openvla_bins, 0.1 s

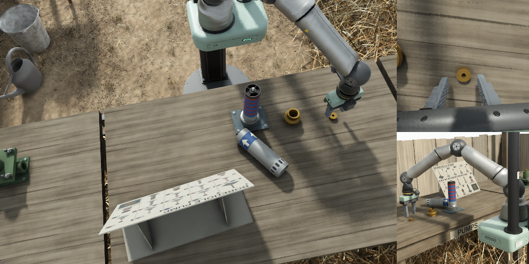R 490 -76 1204, 8 44 89, 93 -36 10, 48. Base. Camera 1124, -8 -45 -89

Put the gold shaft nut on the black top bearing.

128 128 128 128 128 128 112 128 128 128
